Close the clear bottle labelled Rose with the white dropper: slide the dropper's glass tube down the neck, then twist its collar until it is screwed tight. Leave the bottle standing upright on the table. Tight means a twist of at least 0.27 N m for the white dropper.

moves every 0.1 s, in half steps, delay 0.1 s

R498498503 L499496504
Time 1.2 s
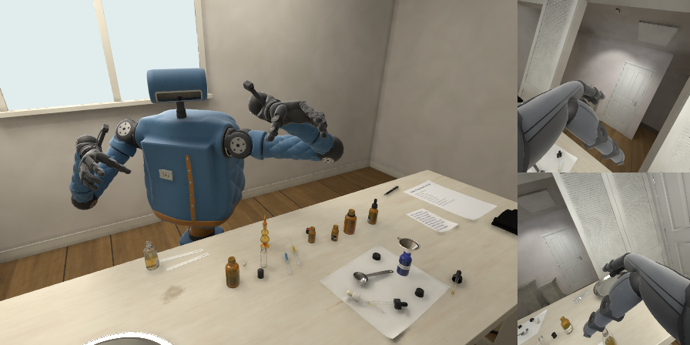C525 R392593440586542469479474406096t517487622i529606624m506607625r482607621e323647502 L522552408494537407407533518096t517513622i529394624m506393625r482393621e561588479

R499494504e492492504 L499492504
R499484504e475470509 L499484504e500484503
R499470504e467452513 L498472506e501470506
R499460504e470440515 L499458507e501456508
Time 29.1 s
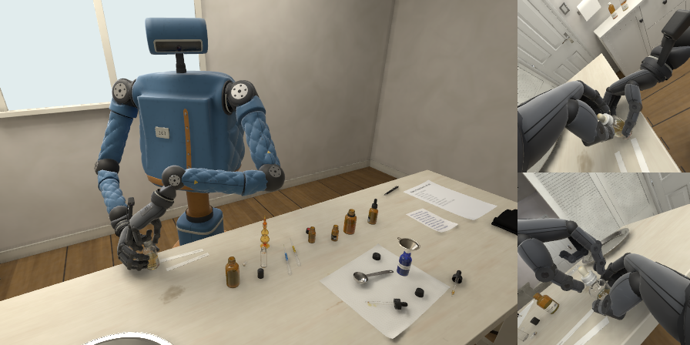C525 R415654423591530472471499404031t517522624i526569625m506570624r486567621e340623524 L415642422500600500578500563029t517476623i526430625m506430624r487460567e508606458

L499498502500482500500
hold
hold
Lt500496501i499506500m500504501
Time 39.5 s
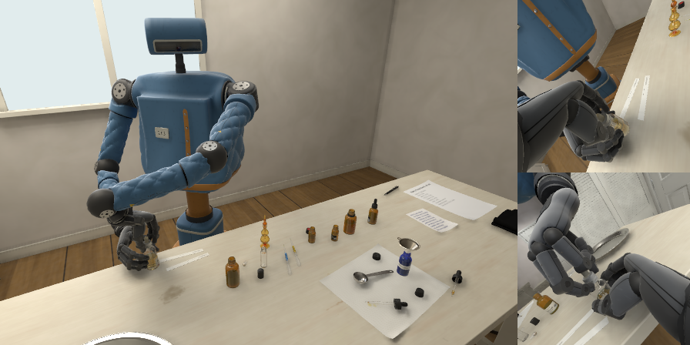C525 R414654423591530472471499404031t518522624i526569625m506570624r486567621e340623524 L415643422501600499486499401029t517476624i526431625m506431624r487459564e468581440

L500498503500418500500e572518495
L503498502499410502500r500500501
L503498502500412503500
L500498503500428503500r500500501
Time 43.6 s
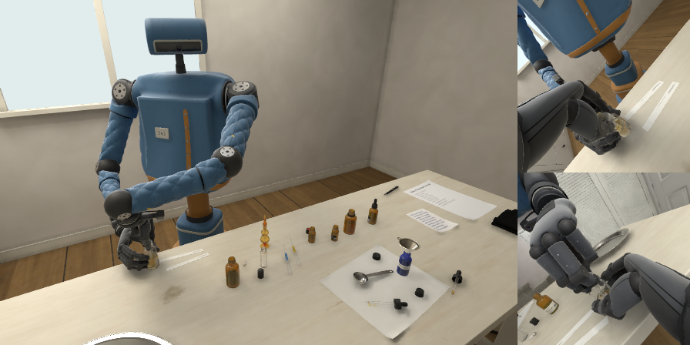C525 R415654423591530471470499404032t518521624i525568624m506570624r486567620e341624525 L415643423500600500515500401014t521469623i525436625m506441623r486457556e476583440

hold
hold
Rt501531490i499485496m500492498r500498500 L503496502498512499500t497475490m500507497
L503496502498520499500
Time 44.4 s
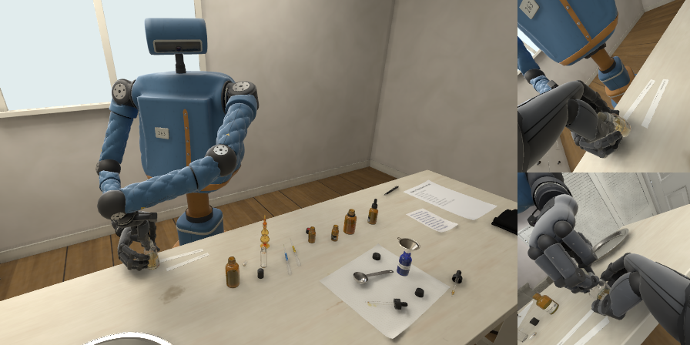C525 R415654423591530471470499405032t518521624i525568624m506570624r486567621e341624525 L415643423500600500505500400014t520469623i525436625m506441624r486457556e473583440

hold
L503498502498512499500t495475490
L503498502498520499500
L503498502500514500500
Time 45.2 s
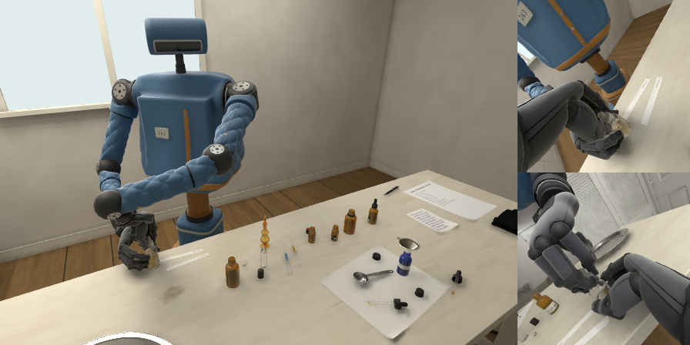C525 R415654423591530471470499405032t517521624i525568624m506570624r486567621e341624525 L415643423500600500495500400013t514468623i525435625m506442623r486457556e470582440

L504498501498514499500t504475491i498521493
hold
Lt508477492i498522492m500504499
hold
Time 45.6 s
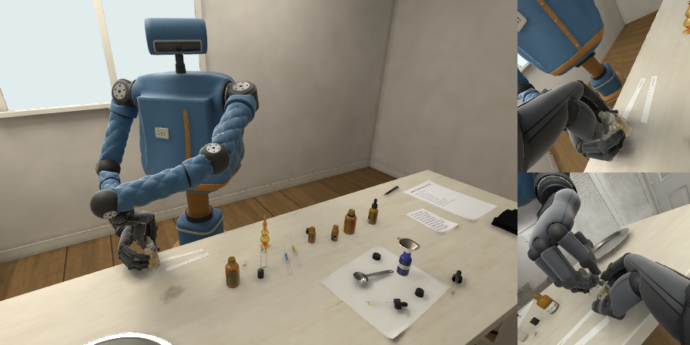C525 R415654423591530472470499404032t517521624i525568625m506570624r486567621e341624525 L415643423500600500487500401009t510465622i525436626m506445622r486457556e468581441

L502498501500500500500
Lt508476491m500503499
L503498502
hold
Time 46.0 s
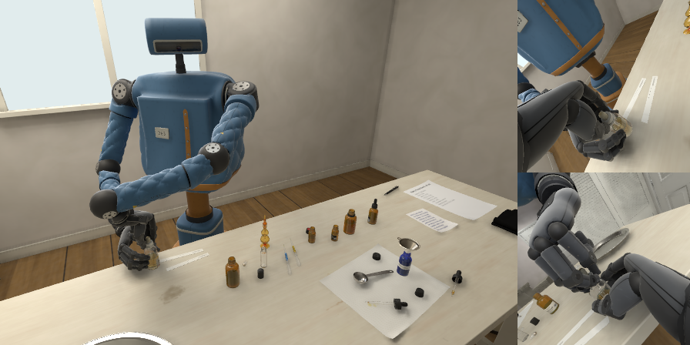C525 R415654423591530472471499404032t517521624i525568625m506570624r486567621e341624524 L415643423500600501487501401009t512466622i525436626m506446623r486457556e468581441

Lt507479492i499518494m500501499
Lt503491498i499508498m500501500
Lt499500500i500499500m500499500
Lt500501500i500499500
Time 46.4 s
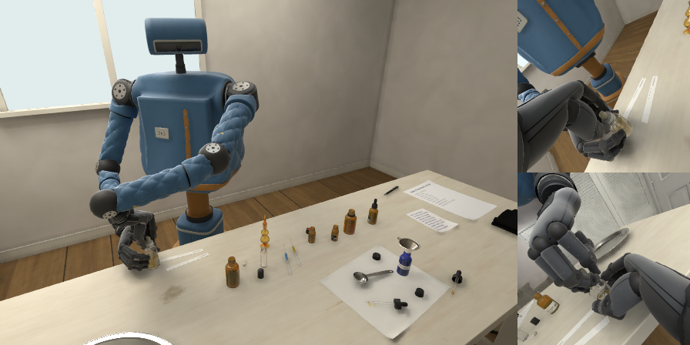C525 R415654423591530472471499404032t517521624i525568625m506570624r486567621e341624524 L415643423500600500487500401010t512467623i525435626m506446623r486457556e468581441

Lt500501500i500498500m500498500
Lt500501500i500498500m500497500
Lt501504499i500496499m500494500r500500501
Lt503510500i501494499m500486501r500501505
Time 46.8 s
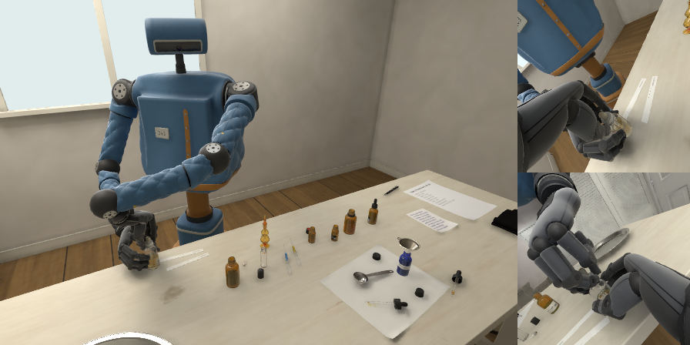C525 R415654423591530472471499404032t517521624i525568625m506570624r486568621e340624524 L415643423500600500487500401015t512469623i525433626m506444623r486457556e468581441

Lt505511500i500496499m500483501
Lt505508501m500488502r500501505
Lt503501501i500501500m500496501r500501505
Lt501498501m500501501r500501505
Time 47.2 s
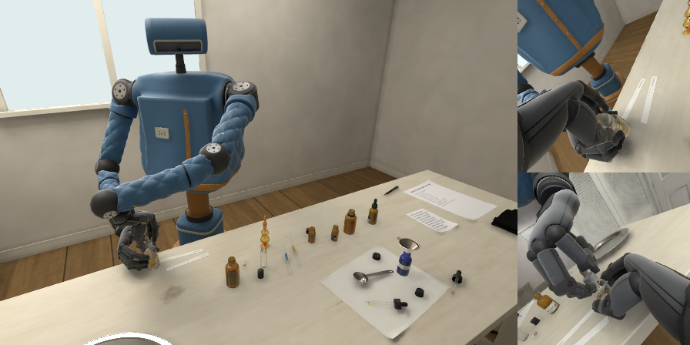C525 R415654423591530472471499404031t517522624i525569625m506570624r486568621e340623524 L415643423500600500487500401036t516480623i526428625m506427624r487459562e468581441

Rt503530491m500491498r500496499
Lt500498500
hold
hold
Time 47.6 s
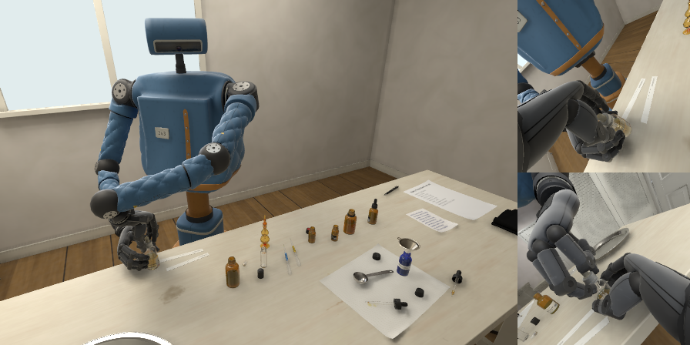C525 R415654423591530472471499404031t517522624i526569625m506570625r486568621e340623524 L415643423500600500487500401032t517478624i526429625m506429625r487459566e468581441

L503498500
L504498498
L503496500500488500500
L502496501500472500500
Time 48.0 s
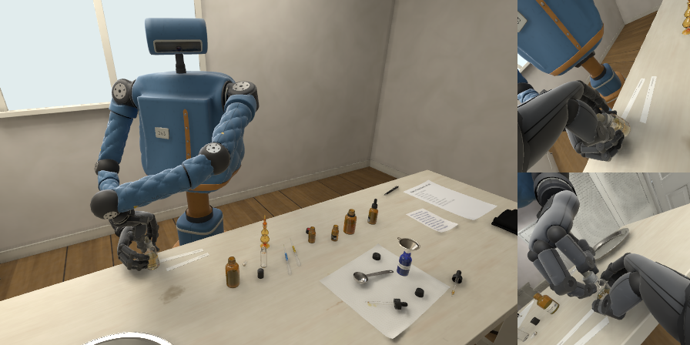C525 R415654423591530472471499404031t518522624i526569625m506570625r486568621e340623524 L415643423500600500488500401032t517477624i526430625m506429625r487459566e469582440

L502498504497454500500
L502498504499436502500
L503498502502428501500
L500498503500430500500e570514504
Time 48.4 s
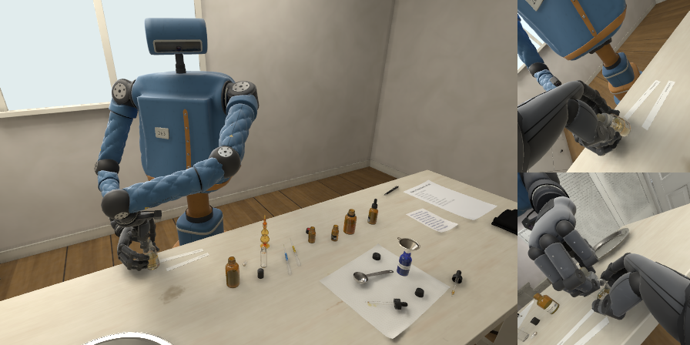C525 R415654423591530472471499404031t518522624i526569625m506570625r486567621e340623524 L416643423500600499528499404031t517477624i526430625m506429625r487459566e482586440

L500498503500442500500
L500498503502456501500
L499498502500474503500
hold
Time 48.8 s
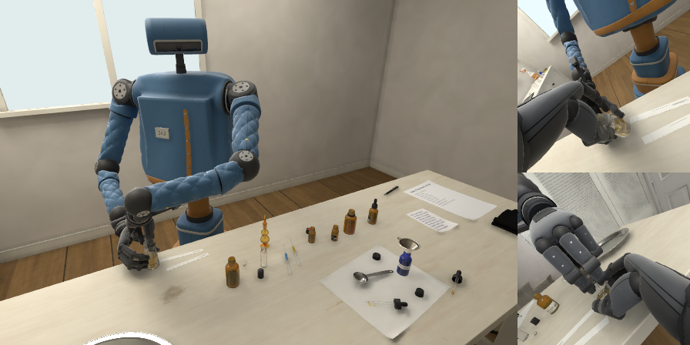C525 R415654423591530472471499404031t518522624i526569625m506570625r486567621e340623524 L415643423500600500564500423031t517477624i526430625m506429625r487459566e492588441

hold
Lt500498500i500503500m500502500
Lt500495500i499506500m500505500
Lm500505500
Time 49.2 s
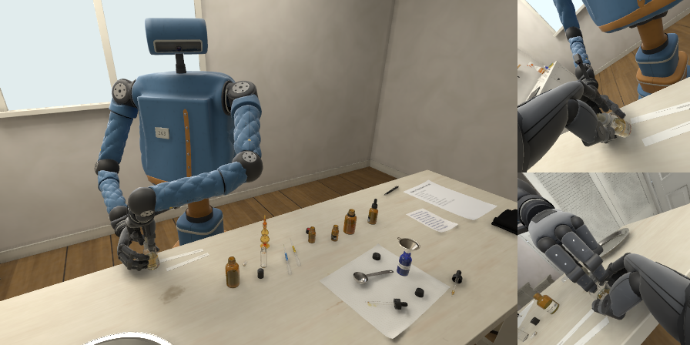C525 R415654423591530472471499404031t518522624i526569625m506570625r486567621e340623524 L415643423500600500565500424030t517476624i526431625m506430625r487459566e492588442

Lt500495500i499506500m500505500
Lt500496500i500505500m500505500
Lt500498500i500502500m500505500
Lt500497499i500503499m500501499
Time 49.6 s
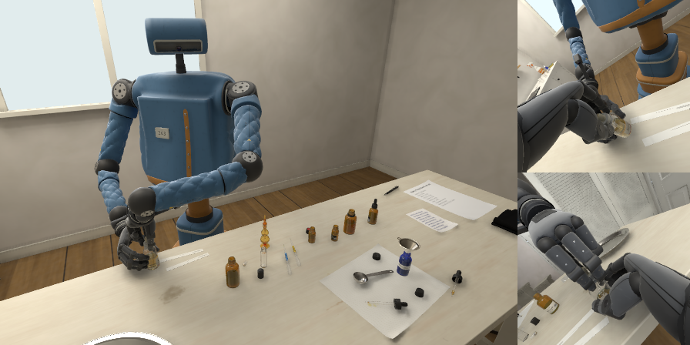C525 R415654423591530472471499404031t518522624i526569625m506570625r486567621e340623524 L415643423500600500565500424019t517472624i525436625m506437625r487459566e492588442

Lt500495498i500503498r500500497
Lt500496499i500503499
Lt500495499i500504499m500502500r500500497
L500496503r500500497
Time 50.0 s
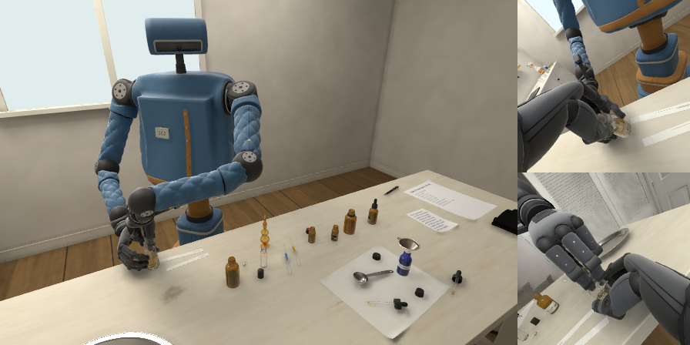C525 R415654423591530472471499404031t518522624i526569625m506570625r486567621e340623524 L415643423500600500565500424019t517471623i525436625m506437624r487459564e492588442

Li500505499
hold
Lt501493499m500502499
Lt502488497i499507498m500505498r500499499
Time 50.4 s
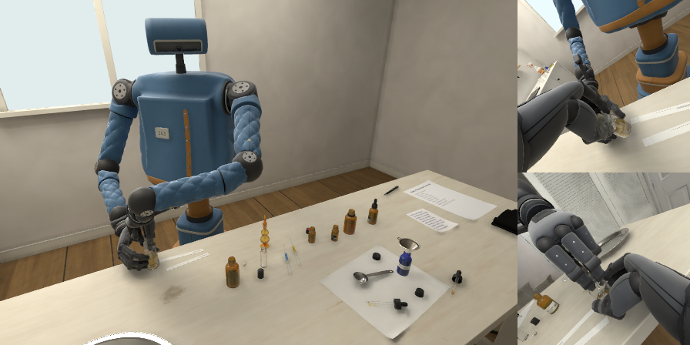C525 R415654423591530472471499404031t518522624i526569625m506570625r486567621e340623524 L415643423500600500565500424018t517472623i525437625m506438625r487459561e492588442

L500498503t502481495i499511497m500508497r500499498
Lt502480494i499512497m500508497
Lr500499497
Li499512496
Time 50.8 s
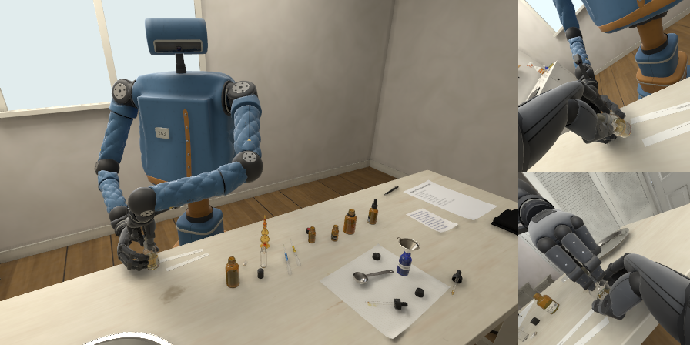C525 R415654423591530472471499404031t518522624i526569625m506570625r486567621e340623524 L415643423500600500565500424016t517470624i525438625m506439624r487458559e492588442

Lr500499498
hold
hold
hold
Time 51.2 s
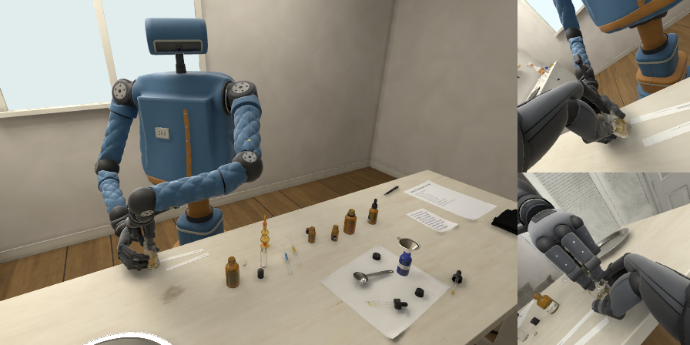C525 R415654423591530472471499404031t518522624i526569625m506570625r486567621e340623524 L415643423500600500565500424016t517470624i525438625m506439624r486457557e492588442

hold
L500498503498512499500
L500498503498526499500
L500498503500532500500t503479493m500508496r500500499
L500498503501534498500t503476492i499513496m500509496
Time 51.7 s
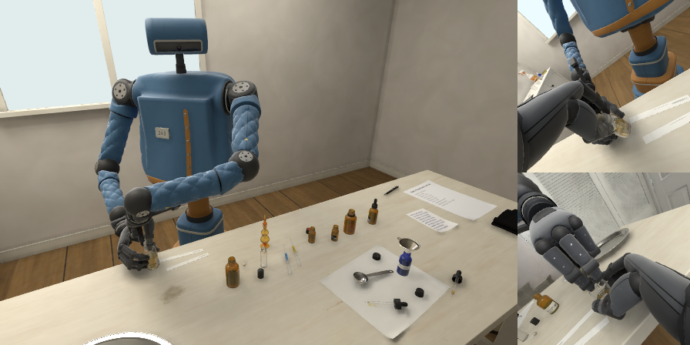C525 R415654423591530472471499404031t518522624i526569625m506570625r486567621e340623524 L415643423500600500552500415016t518471624i525438625m506440624r486457557e487587441

L500498503501534498500t502473490i499515495m500509496
L500496503500534500500i499516494m500509496
L502498504500536500500t499473490
L502498504498534499500i499517494
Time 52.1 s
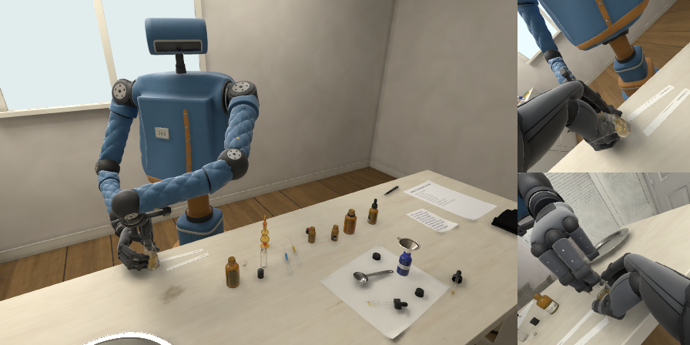C525 R415654423591530472470499404032t518521624i525569625m506570624r486567621e340624524 L415643423500600500528500404014t521470624i525437625m506441623r486457556e479585440

L500496503498522499500
L500496503500510500500
hold
Lt497474490m500507497
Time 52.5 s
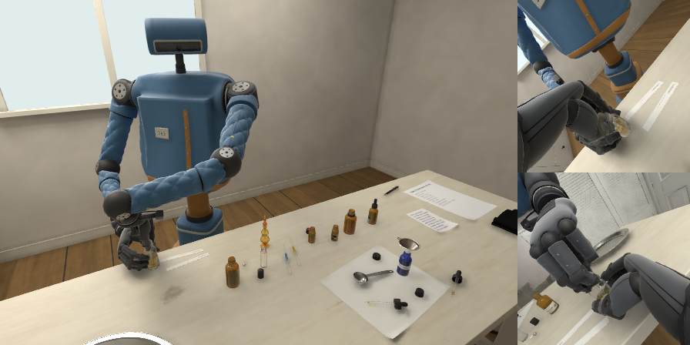C525 R415654423591530471470499404032t518521624i525569625m506570624r486567621e341624525 L415643423500600500518500402014t520469624i525437625m506442623r486457556e477584440

hold
L502498504500508500500
L503498502500516500500
L503498502498514499500
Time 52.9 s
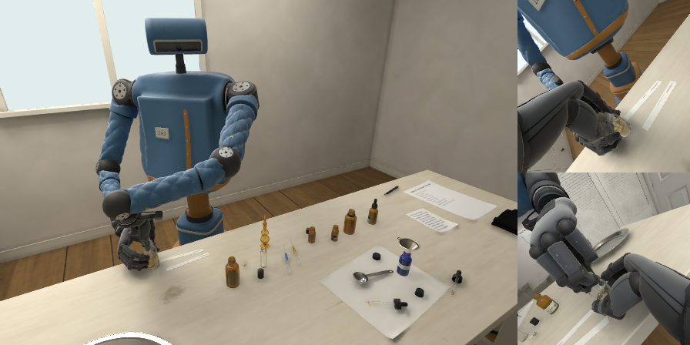C525 R415654423591530471470499405032t518521624i525569625m506570624r486567621e341624525 L415643423500600500512500401014t519469624i525436625m506442623r486457556e475584440

hold
hold
L503498502500512500500
L503496502500520500500
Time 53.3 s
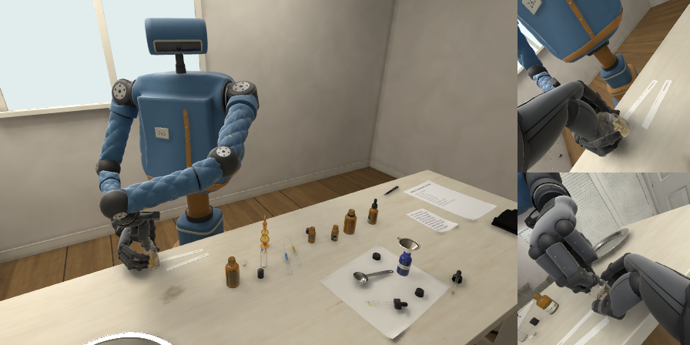C525 R415654423591530471470499405032t518521624i525568625m506570624r486567621e341624525 L415643423500600500507500400014t519469624i525436626m506442623r486457556e474583440

L502496501500514500500
Lt497474490i499519493m500506497
L503498502
hold
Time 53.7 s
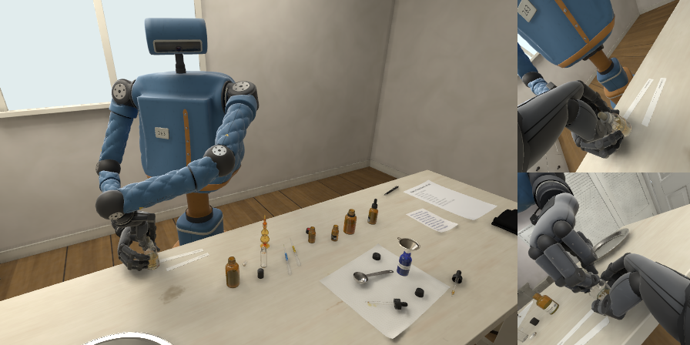C525 R415654423591530471470499405032t518521624i525568625m506570624r486567621e341624525 L415643423500600500501500400012t514468623i525436626m506443623r486457556e472583440

Lt502481494i499515495m500503498
Lt501494498i500505498m500501499
Lt500501500i500499500m500499500
Lt500501500i500499500m500499500
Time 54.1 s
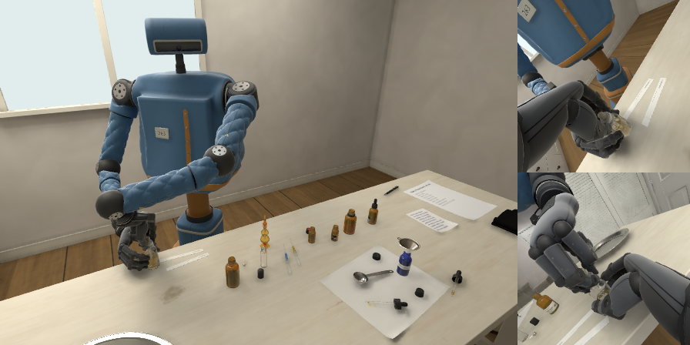C525 R415654423591530471470499405032t518521624i525568625m506570624r486567621e341624525 L415643423500600500501500400015t515470623i525435625m506443623r486457556e472583440

Lt499502500i500498500m500498500
Lt500502500i500498500m500497500
Lt500505500i500495500m500492501r500501502
Lt501508500i501495499m500487501r500501505
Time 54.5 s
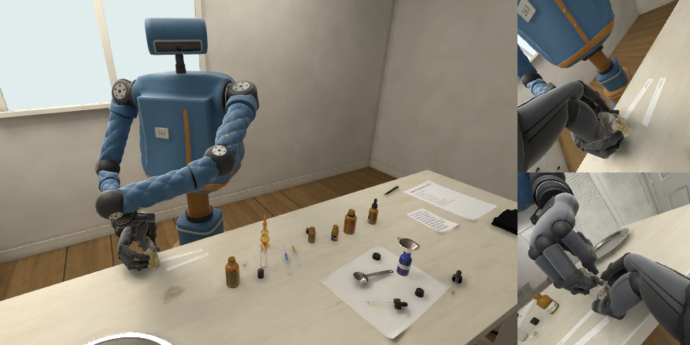C525 R415654423591530472471499404031t518521624i525568625m506570624r486567621e340624524 L415643423500600500501500400021t514473623i525432626m506439623r486458556e472583440

Lt502506500i500497499m500487501r500502508
Lt502502500m500493500
Lm500499500r500501505
Li500501500m500502500r500500503
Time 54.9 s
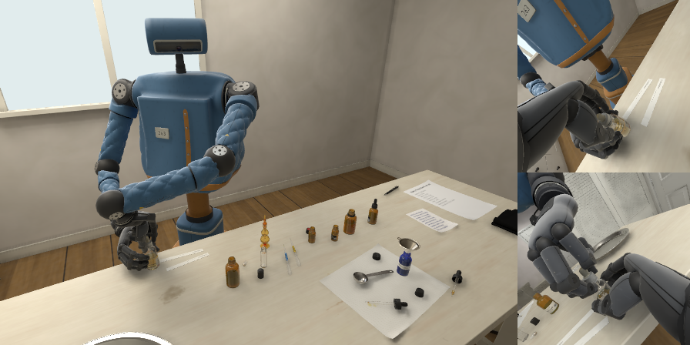C525 R415654423591530472471499404031t518521624i525568625m506570624r486567621e340623524 L415643423500600500501500400033t516478623i526429625m506428624r487460564e472583440

hold
hold
L502496501
L502496501500496500500
L502498501500478500500
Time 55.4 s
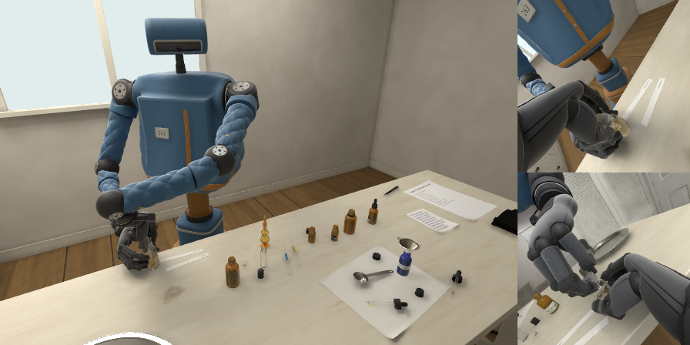C525 R415654423591530472471499404031t518521624i525568625m506570624r486567621e340623524 L416643423500600500502500400031t516477623i526430625m506429624r487459566e472583440

L503498502500454500500e542508498
L503498505500428500500
L503498505499410502500
L502498504499420502500
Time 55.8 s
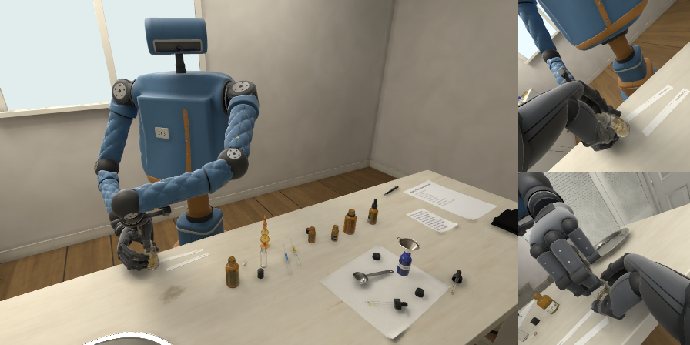C525 R415654423591530472471499404031t518521624i525569625m506570624r486567621e340623524 L416643423501600499551499414031t516477623i526430625m506429624r487459566e487587441

L500496503502442501500
L499496504502468501500
L499498504
hold
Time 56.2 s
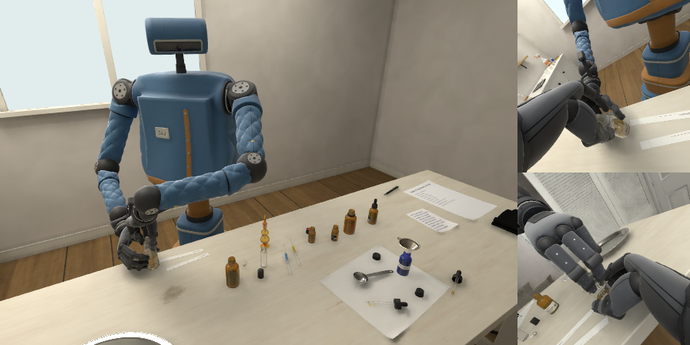C525 R415654423591530472471499404031t518521624i525569625m506570624r486567621e340623524 L416643423500600500572500431031t516477623i526430625m506429624r487459566e495590443

Lt500498500i500503500m500502500
Lt500492500i500505500m500508500
Lt500491500m500509500
Lt500496500i500505500m500504500
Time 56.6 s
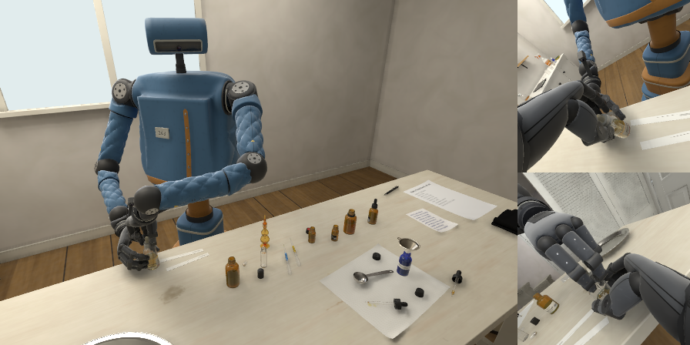C525 R415654423591530472471499404031t518521624i525568625m506570624r486567621e340623524 L416643423500600500572500431021t516472623i525434625m506435624r487459566e495590443

Lt500502500i500505500m500504500
Lt501498499i500501499m500501499
Lt501493498i500501499m500503499r500500497
Lm500501499
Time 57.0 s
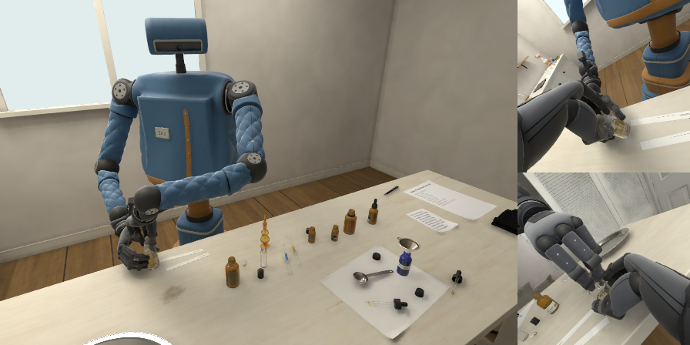C525 R415654423591530472471499404031t518521624i525569625m506570624r486567621e340623524 L416643423500600500572500431019t517472623i525437624m506436624r487459566e495590443

Li500501500m500502499r500500497
Lm500503499r500500497
Li500502500r500500497
hold
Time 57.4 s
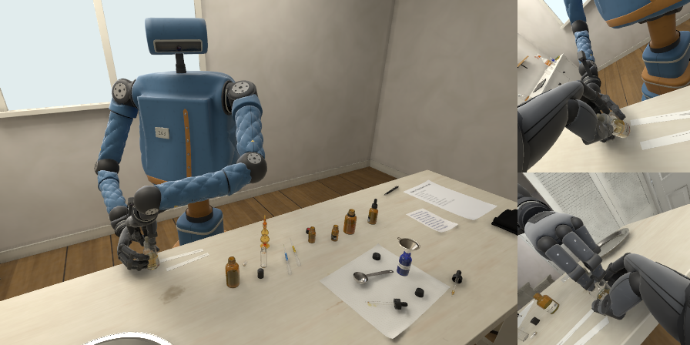C525 R415654423591530472471499404031t518521624i525569625m506570624r486567621e340623524 L416643423500600500572500431018t517471623i525437624m506436624r487459561e495590443

Lt500495499r500500497
Lt500492498i500503499m500504498r500499498
L501498506t501484496i500507498m500508497
Lt503475491i499511496m500512495r500499499
L501498506t503474491m500512495r500499499
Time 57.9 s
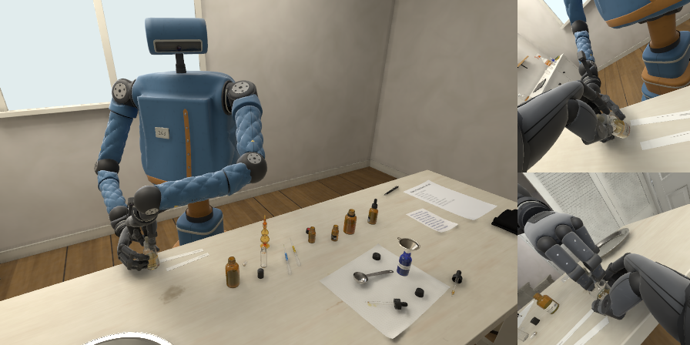C525 R415654423591530472471499404031t517521624i525568625m506570624r486567621e340623524 L416643424500600500572500431016t516470623i525438624m506437624r487459559e495590443

Li499511496m500513495r500499498
hold
hold
hold
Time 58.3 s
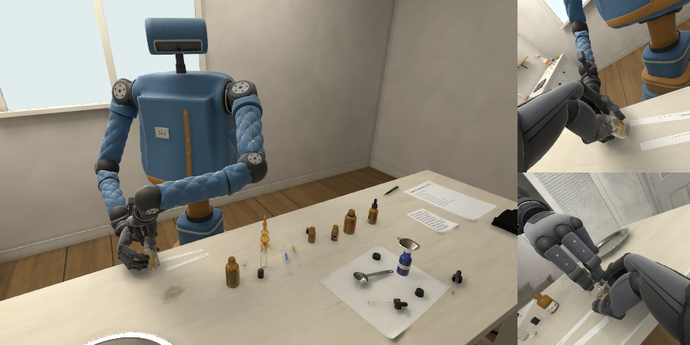C525 R415654423591530472471499404031t517521624i525568625m506570624r486567621e340623524 L416643424500600500572500431015t516470623i525439624m506437624r486457557e495590443

L499498504500502500500
L500498503500514500500
L500498503500528500500e475488490
L500498503500534500500
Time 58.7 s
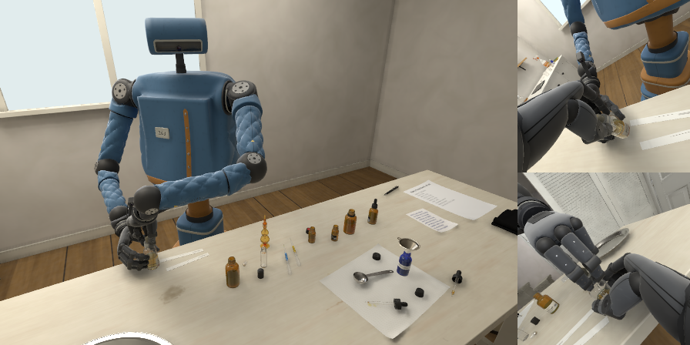C525 R415654423591530472471499404031t517521624i525568625m506570624r486567621e340623524 L416643424500600500567500426015t516470623i525439624m506438624r486457557e493589442

L502498504500534500500
L502498504500534500500
L502498504500534500500
L502498504500534497500
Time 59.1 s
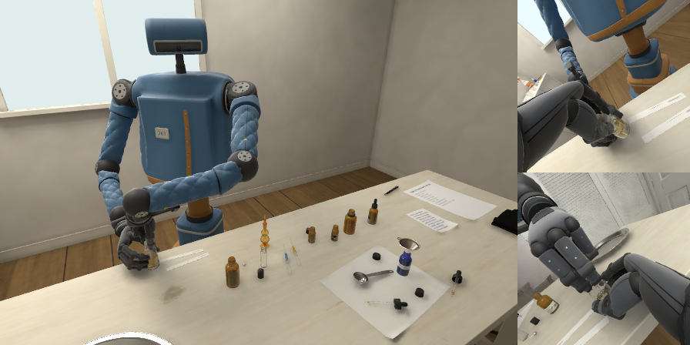C525 R415654423591530472471499404032t517521624i525568625m506570624r486567621e340624525 L416643423499600500546500411014t519470623i525439624m506439624r486457557e486587441

L502496504500534497500
L502496504500522500500t497475491m500509496
L503498502500508500500
hold
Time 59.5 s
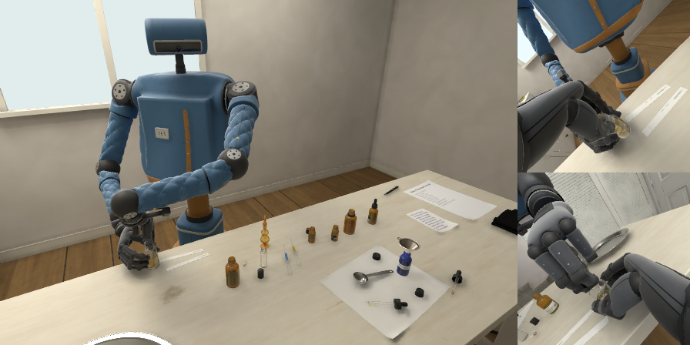C525 R415654423591530471470499404032t518521624i525568625m506570624r486567621e341624525 L416643423500600500529500404014t522469623i525438624m506440624r486457557e481586440

Lt495475490
L502498504500504500500
L502498504500512500500t494476490
L503498502500518497500
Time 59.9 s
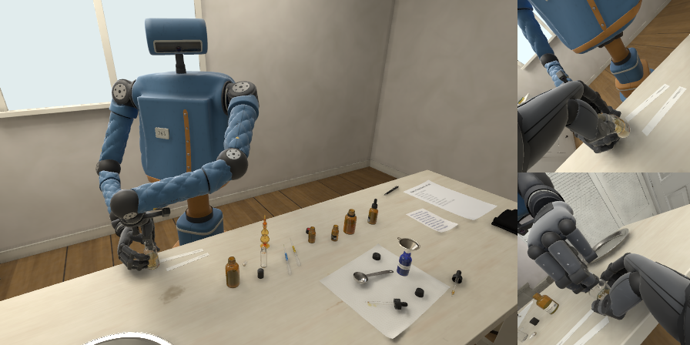C525 R415654423591530471470499405032t518521624i525568625m506570624r486567621e341624525 L416643423499600500527500404014t522469623i525438624m506440624r486457557e480585440

L503498502500514497500
Lt492476490
hold
L503498502500502500500
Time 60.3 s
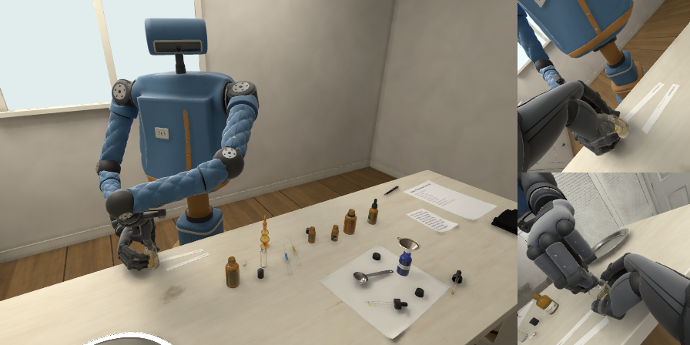C525 R415654423591530471470499405032t518521624i525568625m506570624r486567621e341624525 L416643423501600500520500402013t520468623i525440623m506437624r486457557e479585440

Rt501531490r500498500 L500498503499504502500t495477491i500507498m500514494
L500498503500512500500
L498498503500518500500
L498498503500514500500
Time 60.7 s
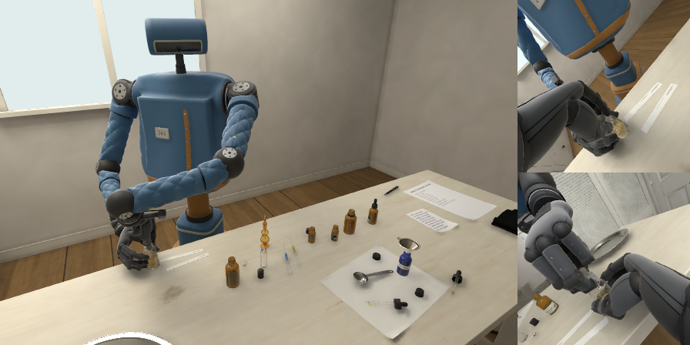C525 R414654423591530471470499405031t518521624i525568624m506570624r486567621e340624525 L416643423500600500515500401013t517468623i525441623m506436625r486457557e477584440

hold
Rr500496499 Lt497478492i500502499m500516493
hold
L502498501500500500500
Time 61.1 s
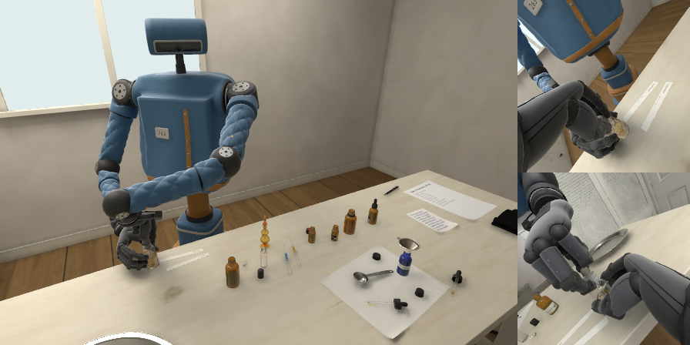C525 R414654423591530471470499405031t518521624i525568624m506570624r486567621e340624525 L416643423500600500511500401010t516467622i524445622m506435625r486457557e476584440

hold
Lm500518492
hold
Lt498482493i501500500m500515493
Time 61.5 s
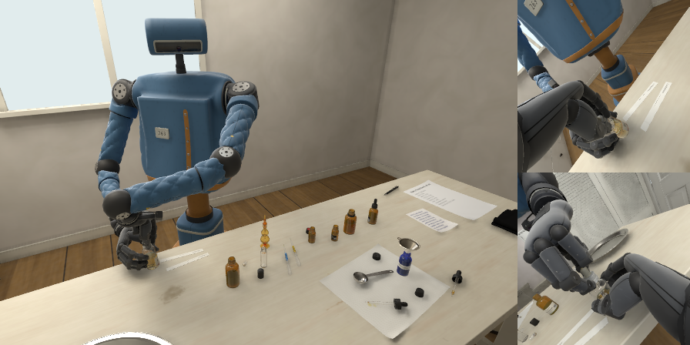C525 R414654423591530471470499405031t518521624i525568624m506570624r486566621e340624525 L417643423500600500512500401010t515467623i524445622m506435625r486457557e476584440

Lt499492498m500507498
Lt500501500m500499500
R503502502 Lt500501500i500499500
Lt499501500i500498500m500498500
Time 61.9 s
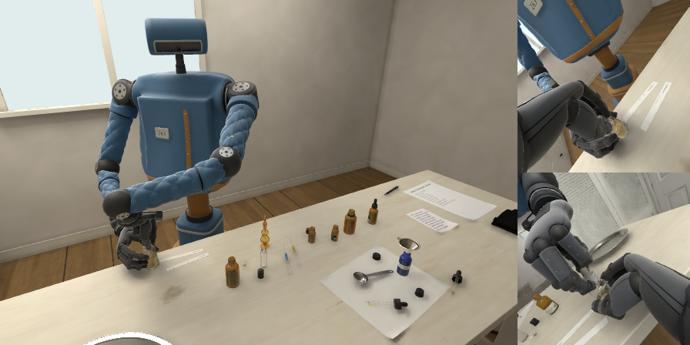C525 R414654423591530471470499405031t518521624i525568625m506570624r486566621e340624524 L417643423500600500512500401013t516468623i524445622m506434625r486457557e476584440

Lt499501500i500497500m500498500
Lt499505500i501494501m500496500
Lt499512500i501486502m500491500r500501505
Lt500520500i502480503m500487500
